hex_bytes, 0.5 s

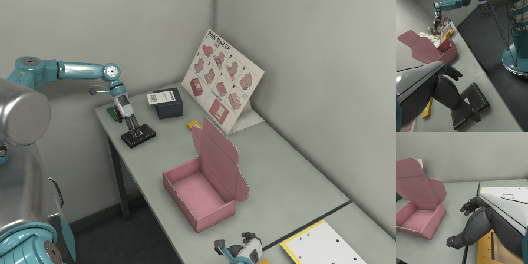R 99 905 562, -43 64 64, 87 11 47, 74, tips 15 2 124, 21 91 125, 4 91 125. L -274 961 1110, 0 100 0, -63 0 78, 96, tips 15 10 124, 21 -103 125, 4 -103 125. Base. Camera 1037, 0 66 75, 100 0 0

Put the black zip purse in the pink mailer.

8008008008008008003B0800800800800800800800800800800800800800800800000800800800800800800800800800A7080D7FE
